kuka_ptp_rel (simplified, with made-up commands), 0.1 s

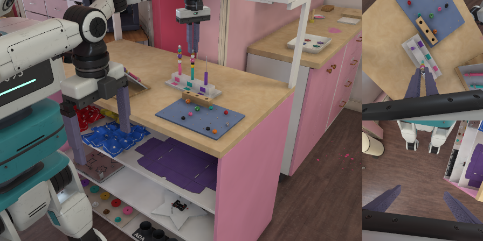R joints 113 7 -87 93 -67 94 -93, 371 37 235, 0 0 -100, 0 100 0, 128. L joints 59 113 -61 62 -80 96 -82, 150 767 180, 0 0 -100, -56 -83 0, 12. Torso joints 378. Base. Camera 853 -380 665, -47 71 -52, 84 55 -1

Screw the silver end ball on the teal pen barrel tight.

L: PTP_REL {A1 1.22, A2 -0.21, A3 -0.20, A4 0.07, A5 -0.88, A6 0.53, A7 -9.64}
L: GRIP(0.3)
